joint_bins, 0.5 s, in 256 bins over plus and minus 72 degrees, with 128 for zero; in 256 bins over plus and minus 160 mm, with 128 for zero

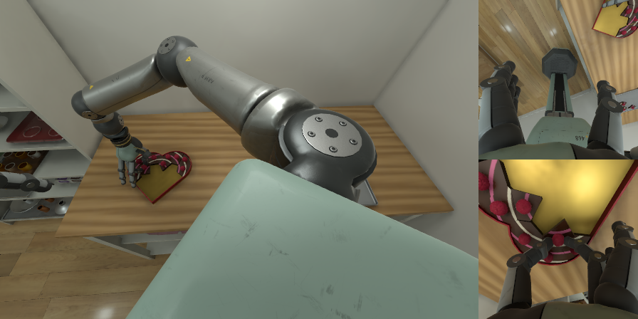R joints 92 24 -117 66 -67 13 32, 633 -224 847, -1 0 -100, -20 98 0, 14, tips 0 -17 145, 23 87 140, 0 16 147, -23 88 140. L joints 147 19 -108 111 -72 50 -88, 408 49 1225, 0 0 -100, 0 -100 0, 126, tips 0 76 145, 23 -74 147, 0 -74 147, -23 -74 147. Torso joints 748. Base. Head -60 54. Camera 92 -64 1464, 29 -50 -81, -87 -50 0

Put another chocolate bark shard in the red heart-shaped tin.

126 126 127 124 129 128 127 0 128 128 128 128 128 128 128 128 128 128 128 128 128 128 128 128 128 128 128 255 128 128 128 128 128 128 128 128 128 128 128 128 128 128 128 128 128 128
